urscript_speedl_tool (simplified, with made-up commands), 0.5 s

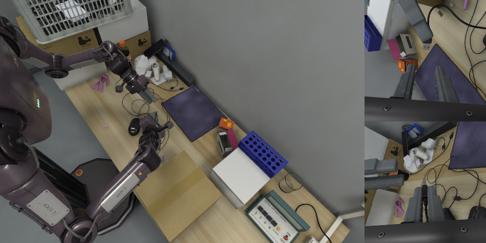R -100 824 533, -1 43 90, 61 72 -34, 7. L -115 794 597, 63 70 -34, -65 71 27, 28. Base. Camera 1080, 3 85 52, 100 -3 0

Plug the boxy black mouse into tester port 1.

right: speedl(in_tool([0.000, 0.000, 0.000, 0.00, 0.00, 0.00]), a=5)
right: rq_move(255)
left: speedl(in_tool([-0.002, 0.001, -0.007, 0.00, 0.00, 0.00]), a=5)
left: rq_move(189)
set_base([0.000, 0.000, 0.000])
